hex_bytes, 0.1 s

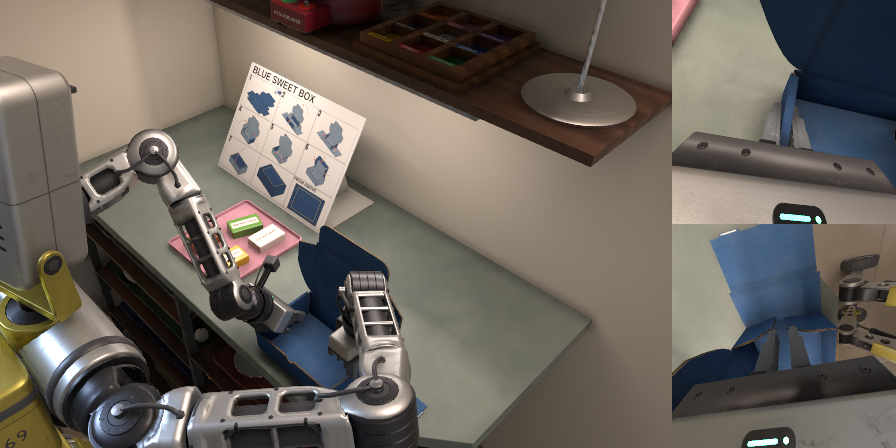R 38 918 716, -5 100 5, -70 0 -71, 15. L -82 958 885, 50 71 50, 71 0 -70, 10. Base. Camera 983, 0 63 78, 100 0 0

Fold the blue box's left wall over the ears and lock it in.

800800800800800800DBB8257FA7DF7F77F77F6F3C800800800
